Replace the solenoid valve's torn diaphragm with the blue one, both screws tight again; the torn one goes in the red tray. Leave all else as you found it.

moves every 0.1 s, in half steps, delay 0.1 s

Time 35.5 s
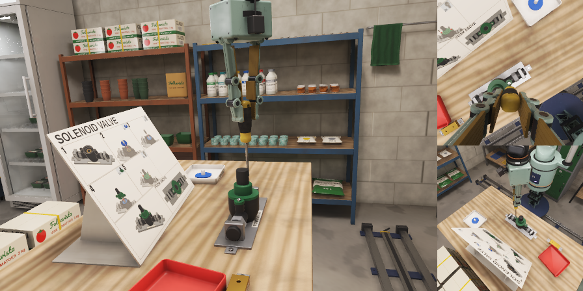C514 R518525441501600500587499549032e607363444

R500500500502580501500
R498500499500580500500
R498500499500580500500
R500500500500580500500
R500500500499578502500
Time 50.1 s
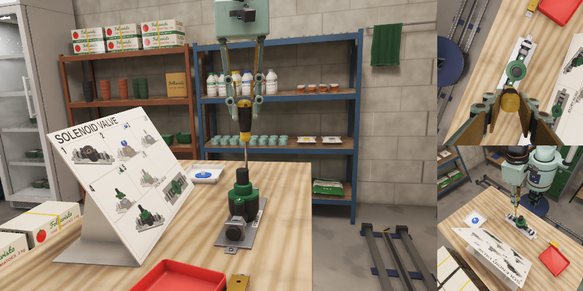C514 R518525442500600500400500508032e607363444

R500500500500578500500
R500500500500580500500
R503500499500580500500
R503500499500580500500
R500500500500580500500
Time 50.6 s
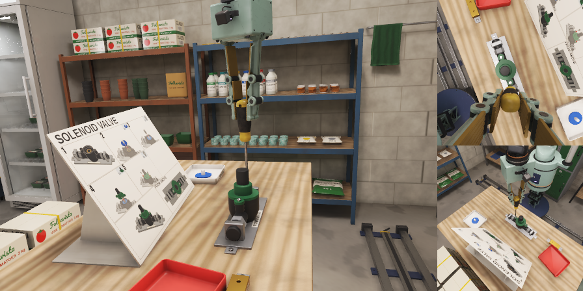C514 R518525442500600500433500575032e608363444

R500498500500580500500
R501500498500578500500
R501500498500580500500
R500500500500580500500
R500500500500580500500
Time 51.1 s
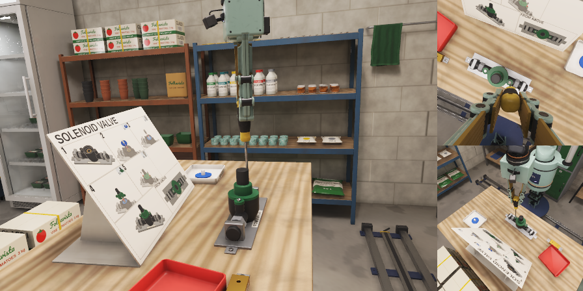C514 R518525441500600500504500600032e608363444

R501500498500580500500
R499500497500580500500
R501500498500578500500
R500500500500578500500
R498500499500580500500
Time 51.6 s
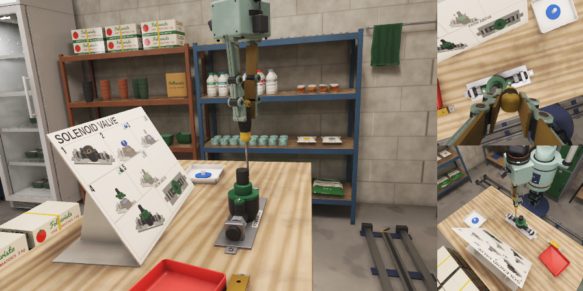C514 R519525441500600500572500569032e608363443

R498500499500580500500
R498502499500580500500
R500500500499580502500
R500500500499578502500
R500500500500580500500
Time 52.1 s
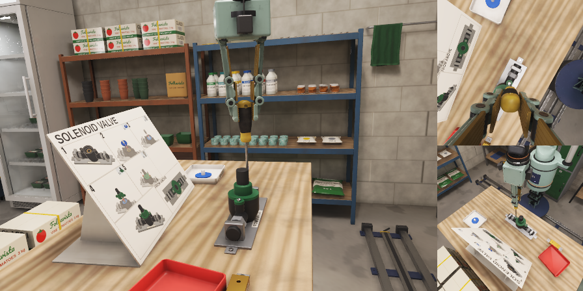C514 R518525441500600500600500499032e607363443

R498500499500580500500
R498500499500576500500
R500500500500568500500
R500502500500548500500
R500500500
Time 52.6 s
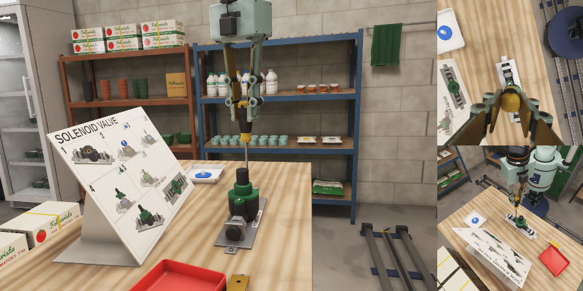C514 R518525441500600500576500435032e607363443

R500498500500504500500
hold
hold
R500502500
R500508500
R500510500500480500500
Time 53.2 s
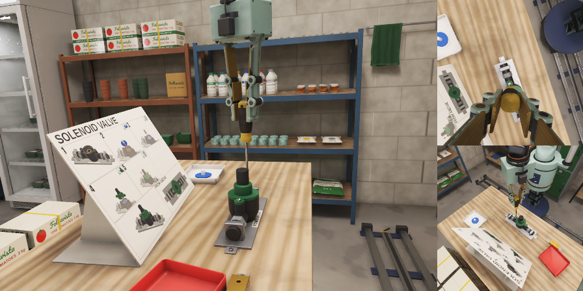C514 R518525441500600500573500431032e607363444

R502506501500448500500
R502508501500426500500
R502508501500418500500
R500508500501418498500
R500508500501420498500
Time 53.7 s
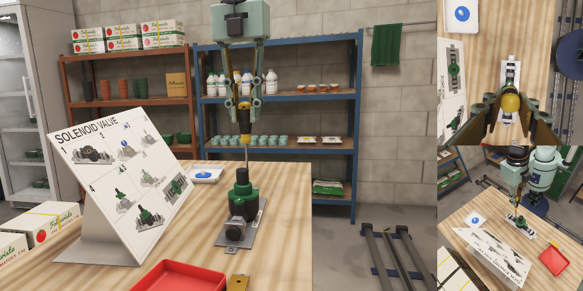C514 R518526441500600500597500474032e607363444

R502508501500420500500
R502508501500418500500
R502508501500418500500
R499508502501418498500
R500508500501420498500
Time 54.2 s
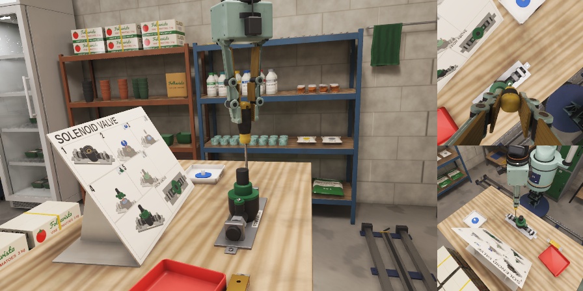C514 R518526441500600500587500549032e607363444

R500508500500420500500
R500508500500418500500
R500508500500418500500
R500508500501418498500
R503508499500420500500
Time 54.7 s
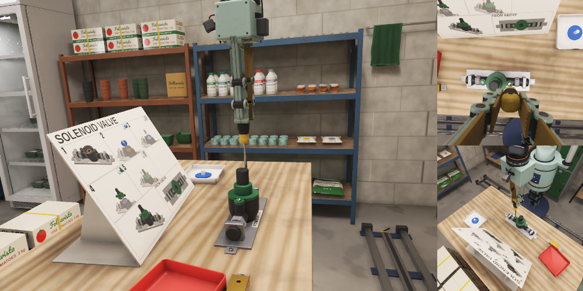C514 R518526441500600500529500596032e606363444

R503508499500420500500
R503508499501418498500
R500508500499418497500
R500508500499420497500
R502508501499420497500
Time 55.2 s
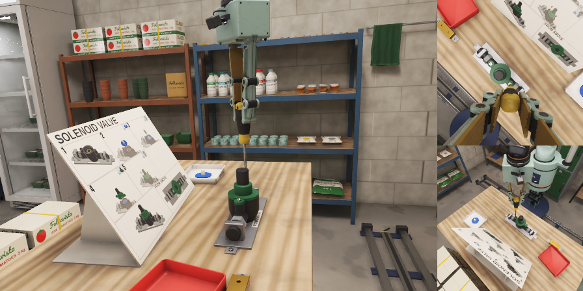C514 R518526441499600500454499589032e607363443

R503508499501418498500
R503508499501418498500
R503508499501420498500
R503508499499418497500
R502508501499418497500
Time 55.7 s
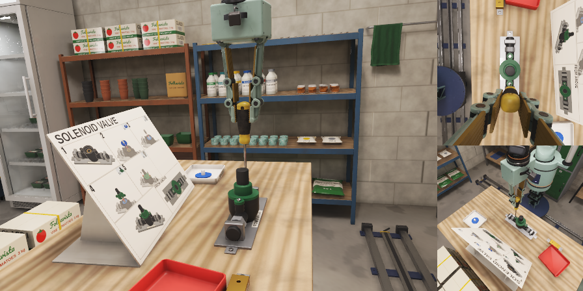C514 R518526441499600500406499533032e607363443

R502508501499420497500
R503508499502420497500
R503508499502418497500
R502508501502418497500
R502508501501418496500
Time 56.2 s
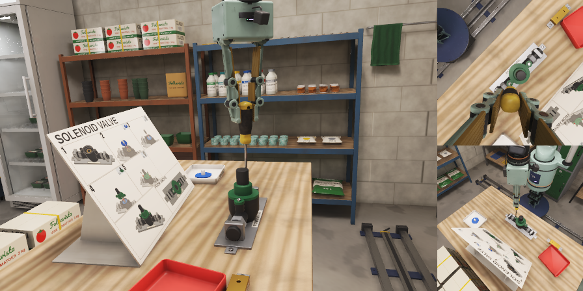C514 R518526441499600500410499457032e607363443

R502508501501420496500
R502508501502422497500
R502508501502426497500
R502508501502440497500
R502508501502466497500
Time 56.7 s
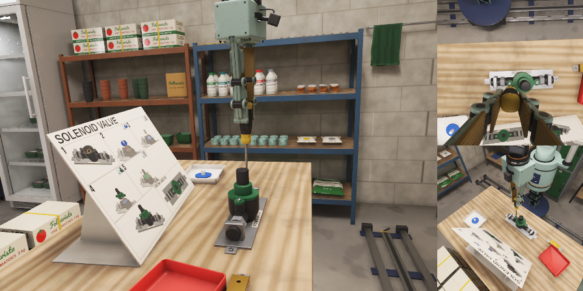C514 R518526441499600500462499407032e607363444

hold
hold
R502508501501500498500
hold
R502506501
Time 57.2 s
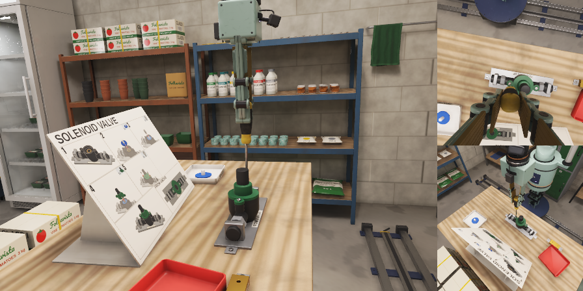C514 R518526441499600500476499403032e607363444

R500500500
R499490502501502498500
R497488501501528498500
R499492502500560500500
R499500502500576500500
